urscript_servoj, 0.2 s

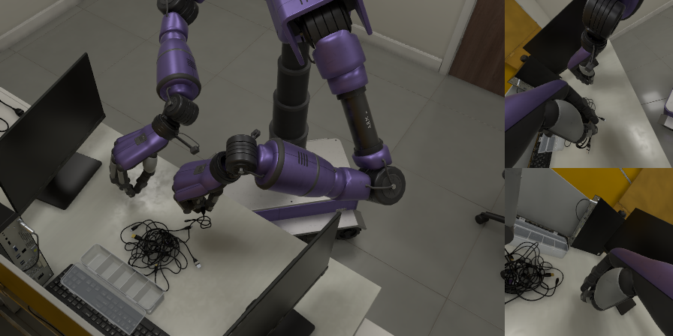R joints 59 -20 -96 66 11 -73 87, 654 399 827, 19 9 -98, 95 24 21, 0, tips 26 71 217, 37 91 219, 7 90 219, -22 92 213, -48 96 191. L joints -23 34 32 135 58 -87 -17, 429 560 911, -6 4 -100, -91 42 7, 0, tips 26 -68 218, 41 -89 219, 11 -99 220, -17 -75 98, -39 -73 89. Torso joints 566. Camera 471 1529 2286, -12 -62 -78, -98 17 2
servoj([1.0367, -0.3552, -1.6711, 1.1516, 0.1900, -1.2696, 1.5139]) # right
rq_move(255) # right
set_thumb([0.026, 0.071, 0.217]) # right
set_index([0.037, 0.091, 0.219]) # right
set_middle([0.007, 0.090, 0.219]) # right
set_ring([-0.022, 0.092, 0.213]) # right
set_little([-0.048, 0.096, 0.191]) # right
servoj([-0.3980, 0.5930, 0.5583, 2.3554, 1.0090, -1.5196, -0.2982]) # left
rq_move(254) # left
set_thumb([0.026, -0.068, 0.218]) # left
set_index([0.041, -0.089, 0.219]) # left
set_middle([0.011, -0.099, 0.220]) # left
set_ring([-0.017, -0.075, 0.098]) # left
set_little([-0.039, -0.073, 0.089]) # left
set_torso([0.566])

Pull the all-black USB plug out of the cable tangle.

servoj([1.0365, -0.3545, -1.6716, 1.1526, 0.1884, -1.2695, 1.5154]) # right
set_thumb([0.026, 0.073, 0.217]) # right
set_index([0.037, 0.090, 0.219]) # right
set_ring([-0.022, 0.093, 0.213]) # right
servoj([-0.4843, 0.5450, 0.5760, 2.3540, 0.9906, -1.4673, -0.3626]) # left
rq_move(255) # left
set_thumb([0.025, -0.081, 0.214]) # left
set_index([0.040, -0.085, 0.218]) # left
set_middle([0.010, -0.089, 0.215]) # left
set_little([-0.038, -0.073, 0.089]) # left
